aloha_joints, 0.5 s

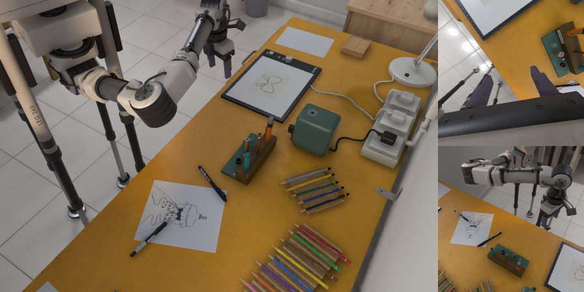R joints -3 103 -71 115 105 -98 -148, 436 384 1080, 4 9 -99, 100 -1 4, 72. Torso joints 648. Base. Camera 1197 -261 1825, -50 43 -75, 64 77 1
[-0.045, 1.791, -1.232, 2.016, 1.839, -1.711, -2.580, 0.65, 0.648, 0.000, 0.000, 0.000]

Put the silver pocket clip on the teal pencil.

[0.130, 1.729, -1.302, 2.079, 1.621, -1.583, -2.390, 0.36, 0.648, 0.000, 0.000, 0.000]
